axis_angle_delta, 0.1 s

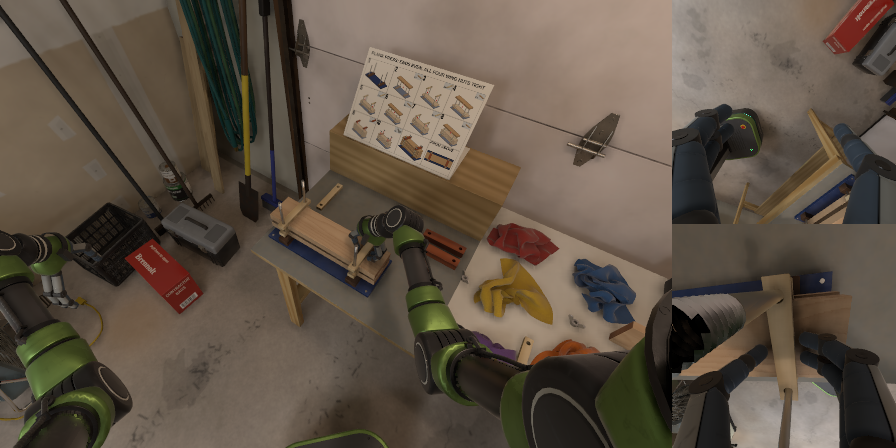R 639 -204 115, 9 8 -99, -71 -70 -12, 34, tips 0 -27 145, 12 25 146, -12 25 146. L 601 529 250, 0 0 -100, 96 -26 0, 112, tips 0 65 145, 12 -64 147, -12 -64 147. Base. Camera 108 -12 977, 60 -11 -79, -18 -98 0

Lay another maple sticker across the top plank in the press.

right position: -0.1 -0.1 -0.1; rotation: 0.46 0.89 -0.05 0.1; gripper: 4.1; thumb: 0.0 -0.1 0.0; index: 0.0 0.6 0.1; middle: 0.0 0.6 0.1
left position: 0.0 0.0 0.0; gripper: 11.2; thumb: 0.0 0.0 0.0; index: 0.0 0.0 0.0; middle: 0.0 0.0 0.0
base: 0.0 0.0 0.0
